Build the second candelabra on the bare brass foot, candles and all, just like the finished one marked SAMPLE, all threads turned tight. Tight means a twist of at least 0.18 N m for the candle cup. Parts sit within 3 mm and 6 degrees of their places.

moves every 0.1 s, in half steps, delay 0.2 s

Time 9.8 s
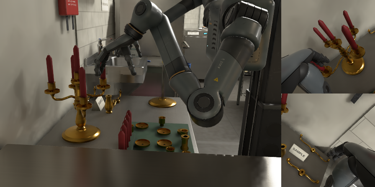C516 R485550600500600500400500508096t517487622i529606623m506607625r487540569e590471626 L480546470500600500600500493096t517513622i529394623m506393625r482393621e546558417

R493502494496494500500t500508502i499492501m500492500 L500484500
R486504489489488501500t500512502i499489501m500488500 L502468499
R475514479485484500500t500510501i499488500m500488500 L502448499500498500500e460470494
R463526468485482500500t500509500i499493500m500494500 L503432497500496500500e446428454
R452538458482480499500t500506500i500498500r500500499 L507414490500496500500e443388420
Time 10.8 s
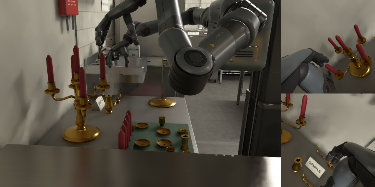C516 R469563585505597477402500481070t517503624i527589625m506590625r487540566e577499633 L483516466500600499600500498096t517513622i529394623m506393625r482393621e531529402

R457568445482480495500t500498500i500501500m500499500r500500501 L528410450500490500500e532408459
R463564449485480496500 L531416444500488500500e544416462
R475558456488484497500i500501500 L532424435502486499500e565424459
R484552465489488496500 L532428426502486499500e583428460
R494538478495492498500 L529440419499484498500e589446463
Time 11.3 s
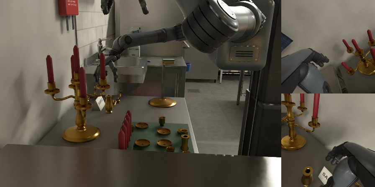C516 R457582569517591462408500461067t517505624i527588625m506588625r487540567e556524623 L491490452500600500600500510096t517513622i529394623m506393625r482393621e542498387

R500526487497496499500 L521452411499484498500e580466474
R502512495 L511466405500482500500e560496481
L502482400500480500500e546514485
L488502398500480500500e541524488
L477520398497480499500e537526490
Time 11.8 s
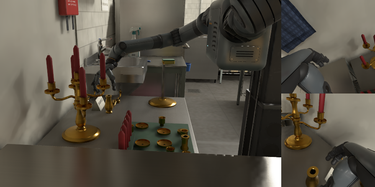C516 R457588565520590460410501457067t517505624i527588625m506588625r487540567e553528619 L496478427500600501597500525096t517513622i529394623m506393625r482393621e560492380

R500500500 L469538404497482499500e538524491
L463550416498482501500e542520492
L461564425498484501500e531528495
L460574433498486501500
L461584443500488500500
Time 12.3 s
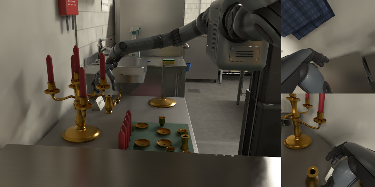C516 R457588565519590460410500457067t517505624i527588625m506588625r487540567e553528620 L488488403500600501591500541096t517513622i529394623m506393625r482393621e570499378

L463592453500488500500
L470598463498490501500
L479598474498492501500
L486590484500492500500
L491576491e523526503
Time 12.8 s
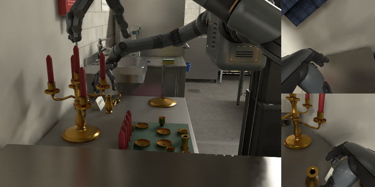C516 R456588565519590460410501457067t517505624i527588625m506588625r487540567e553528620 L480510392500600501587500549096t517513622i529394623m506393625r482393621e574509378

L496558495498498501500
L499540498498498501500
L501520502
L501506502
hold
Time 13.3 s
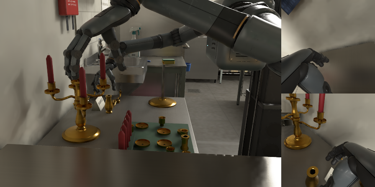C516 R457588565519590460410501457067t517505624i527588625m506588625r487540567e553528620 L478526390500600500585500552096t517513622i529394623m506393625r482393621e579516378

L500500500
R500500500
R503508497
R506520493498500501500
R509536485
R510546480
R512552474
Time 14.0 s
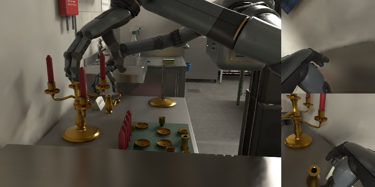C516 R458592564519589459410500457067t517505624i527588625m506588625r487540567e553530619 L478526390500600500585500552096t517513622i529394623m506393625r482393621e579516378

R513554476
R510548480e498516490
R508536483t500501500i500498500m500499500
R507526486t500503500m500498500r500500499
R505518491t500511500i500495500m500494499r500500497
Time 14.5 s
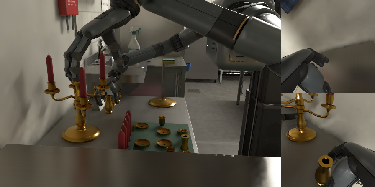C516 R460605558519589459410500457066t517505624i527588625m506588625r487540567e553535616 L478527390500600500585500552096t517513622i529394623m506393625r482393621e579516378

R503508497t500501500i500499500m500499500r500500499
Ri500501500m500502500r500500501
hold
Rt500502500i500497500m500497500
Rt500508500i499491500m500490500
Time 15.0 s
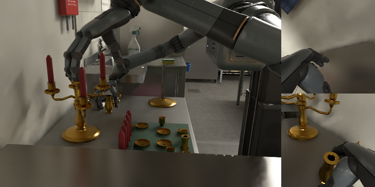C516 R461607556519589459410500457062t517508624i527586625m506587624r487540566e553536615 L478526390500600500585500552096t517513622i529394623m506393625r482393621e579516378

Rt500511500i499488500m500488500
Rt500510500i499488500m500488500
Rt500510500i499488500m500488500
Rt500502500i499488500
Rt501507499i500496499m500497499r500500499
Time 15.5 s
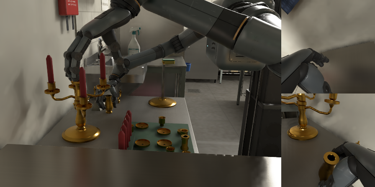C516 R461607556519589459410500457038t517518624i526573625m506573625r487540567e553536615 L478526390500600500585500552096t517513622i529394623m506393625r482393621e579516378

Rt502518496i500494498m500495497r500500497
Rt503528493i499492497m500492496
Rt502525493i499490497r500500497
Rt502526493i499485496m500487496r500500497
Rm500486496r500500497
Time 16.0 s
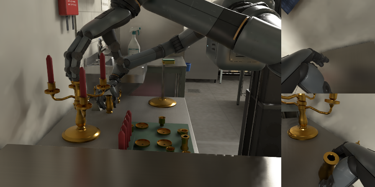C516 R461608557519589459410500457036t517520624i526572625m506572624r487540564e553536615 L478526390500600500585500552096t517513622i529394623m506393625r482393621e579516378

Rr500500497
hold
Rr500501497
hold
hold
R500494500i499486497r500501499
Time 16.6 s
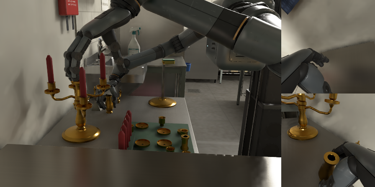C516 R461608557519589459410500457035t516519623i526571625m506571625r487541558e553537615 L478526390500600500585500552096t517513622i529394623m506393625r482393621e579516378

R500486500
R498474501500498500500
R500462500500496500500
R503454503500492500500
R507444506500488500500
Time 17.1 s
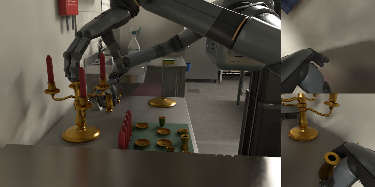C516 R461604557520589460410500456035t516519623i526571625m506571625r487542557e553535616 L478527390500600500585500552096t517513622i529394623m506393625r482393621e579516378

R515438509500486500500t504526493r500501499
R523434511500482500500
R534434517500476500500
R543428522500472500500
R553428529499470498500
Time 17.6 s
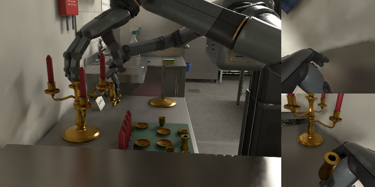C516 R466588559525590464418500443035t516519623i526572625m506571625r486543556e556528621 L478527390500600500585500552096t517513622i529394623m506393625r482393621e579516378

R561426531499466498500
R566428533499464498500e524456524
R570430536499462498500e528456522
R572432537499462498500e529456520
R574438536499462498500e527460516
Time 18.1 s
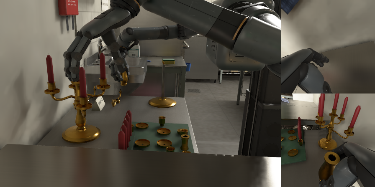C516 R483569568535590473440500420035t516519623i526572625m506571625r486543556e563517628 L478527390500600500585500552096t517513622i529394623m506393625r482393621e579516378

R574442536499462498500e528462513
R575444538501462497500e530460513
R572448537501462497500t505526494m500486495e527458510
R571452535499462498500e528456509
R571454534499462498500e525454506
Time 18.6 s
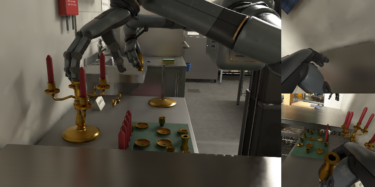C516 R503555578542590487471500404035t517519624i526572625m506571625r486543556e572505632 L478526390500600500585500552096t517513622i529394623m506393625r482393621e579516378

R571458534501462497500
R565462532500462496500
R556470527498464496500
R542480520499468498500
R528488513501474497500
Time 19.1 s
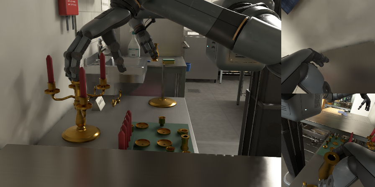C516 R521545587544590502506500400035t518519624i526572625m506571625r486543556e579494633 L478526390500600500585500552096t517513622i529394623m506393625r482393621e579516378

R514496507501484497500t502526493m500487495
R503500503
R500500500
R502500499
R502500499
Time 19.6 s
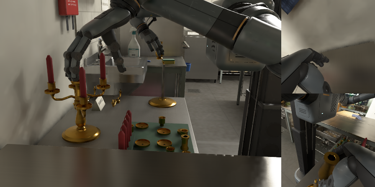C516 R525544589544589508519500402035t517519624i526572625m506571625r486543556e579493632 L478526390500600500585500552096t517513622i529394623m506393625r482393621e579516378

hold
hold
hold
R511498504498500501500
R522500510497500503500
R529510511497500503500
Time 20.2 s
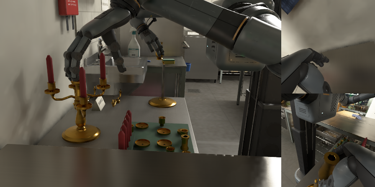C516 R525545589545589508518500402035t517519624i526572625m506571625r486543556e579494633 L478526390500600500585500552096t517513622i529394623m506393625r482393621e579516378

R529522511495500504500
R517526508
R505522502
R500512500
hold
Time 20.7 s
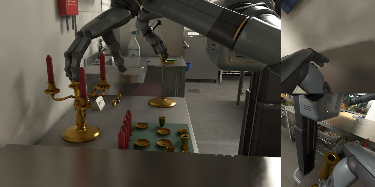C516 R531550592542591505518497402035t517519624i526571625m506571625r486543556e585486631 L478526390500600500585500552096t517513622i529394623m506393625r482393621e579516378

hold
hold
R499496498
hold
R500500500
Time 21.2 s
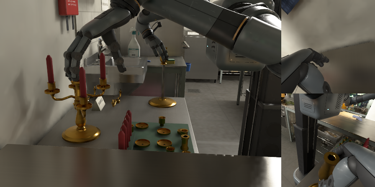C516 R531551592542591505518497402035t517519624i526571625m506571625r486543556e585486631 L478526390500600500585500552096t517513622i529394623m506393625r482393621e579516378

R500504500
R499506498
R499504498
hold
Rt502526494
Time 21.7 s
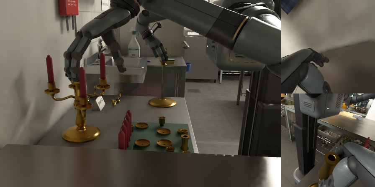C516 R531553592542591505518497402035t517519624i526571625m506571625r486543556e584488632 L478526390500600500585500552096t517513622i529394623m506393625r482393621e579516378

R502498499
hold
R499498498
R499508498
R500522500
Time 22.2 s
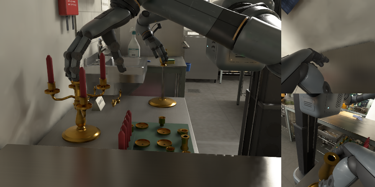C516 R531554592542591505518497402036t516519624i526571625m506571625r486543556e584488632 L478526390500600500585500552096t517513622i529394623m506393625r482393621e579516378

R500542500
R499558498
R500568500
R500570500
R499572498
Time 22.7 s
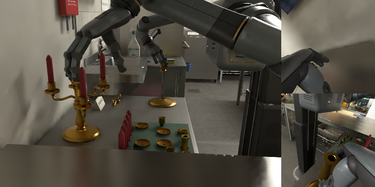C516 R531563592542590505518497402035t516519624i526571625m506571625r486543556e583494633 L478526390500600500585500552096t517513622i529394623m506393625r482393621e579516378

R499572498
R500568500
R500566500
R500560500
R500552500
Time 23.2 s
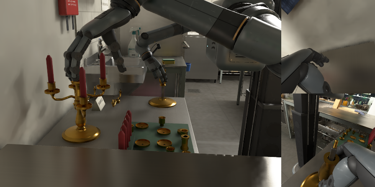C516 R531585592542590505518497402035t517519624i526571625m506571625r486543556e581511633 L478526390500600500585500552096t517513622i529394623m506393625r482393621e579516378

R500542500
R500534500
R499526498
R501520497500498500500t502520496i499490498m500490497
R500510500t501507499i500496499m500497499
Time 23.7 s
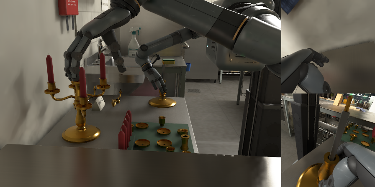C516 R531598592542590505518497402035t516519624i526571625m506571625r486543556e579520631 L478526390500600500585500552096t517513622i529394623m506393625r482393621e579516378

R500502500t500499500i500501500m500501500e496494500
Rt500499500i500501500m500501500
Rt500499500i500502500m500502500
Rt500498500i500502500m500502500
Rt500495500i501506500m500506500r500499502
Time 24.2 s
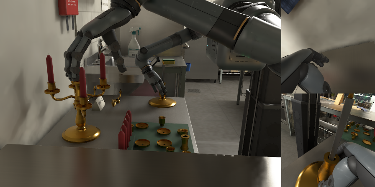C516 R531600592542590506519497402039t517517624i526573625m506572625r486543556e579520631 L478527390500600500585500552096t517513622i529394623m506393625r482393621e579516378

Rt500491500i501510500m500510500r500499505
Rt500491500i501511500m500511500r500499505
Rt500495500r500499505
Rr500499505
Rr500499504
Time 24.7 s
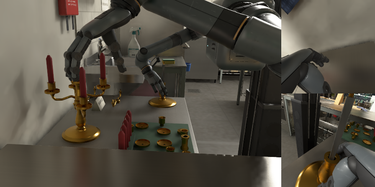C516 R531600592542590506519497402060t516508624i527585625m506584625r487542561e579520631 L478526390500600500585500552096t517513622i529394623m506393625r482393621e579516378

Rr500499503
hold
hold
Re495490503
Re485472505
Re476460505
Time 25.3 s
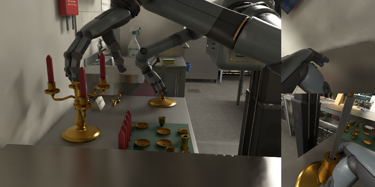C516 R531600592542590506519497402062t516507624i527587625m506586625r487540566e578519631 L478526390500600500585500552096t517513622i529394623m506393625r482393621e579516378

Re478458504
Re477460502
Re476464500
Re475466498
Re477468497
